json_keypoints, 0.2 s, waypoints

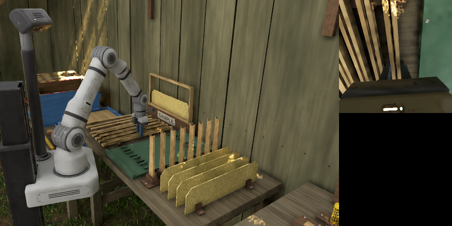R 460 287 29, 0 0 -100, 28 -96 0, 24. Base. Camera 65 -1247 748, 33 88 -34, 94 -34 3
{"arm": {"points": [460.3, 286.9, 148.8, 454.3, 308.7, 28.9, 466.6, 266.1, 28.7]}, "base": [0.0, 0.0, 0.000]}

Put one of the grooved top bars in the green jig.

{"arm": {"points": [460.1, 286.1, 171.5, 457.4, 296.2, 51.6, 462.9, 277.0, 51.5]}}
